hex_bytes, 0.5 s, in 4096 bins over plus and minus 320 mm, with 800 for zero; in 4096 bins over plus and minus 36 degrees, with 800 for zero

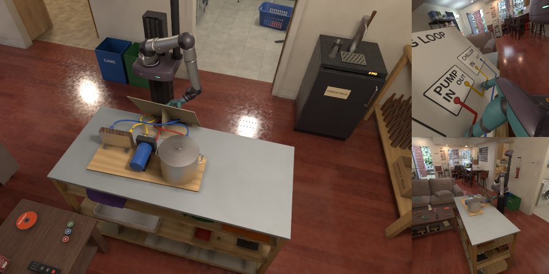R -175 1255 1307, -25 58 -78, -96 -1 30, 96, tips 15 -12 123, 24 106 124, 6 108 125, -10 40 66, -21 39 59. Base. Camera 1325, 3 75 66, 100 -4 0

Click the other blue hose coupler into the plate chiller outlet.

8267E38407E98008250008008008008008008007FF7F5805800800800800800800800800800
